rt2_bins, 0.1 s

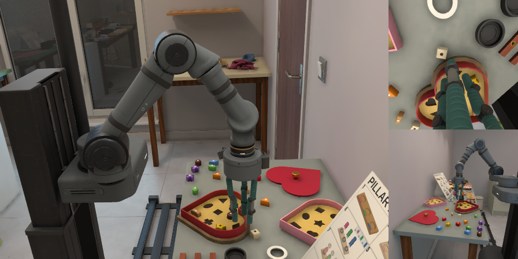R 456 -73 70, 0 1 -100, -21 -98 -1, 32. Base. Camera 404 -950 696, -7 92 -38, 100 5 -6

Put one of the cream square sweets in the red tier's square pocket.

0 135 127 122 127 127 135 185 128 128 128
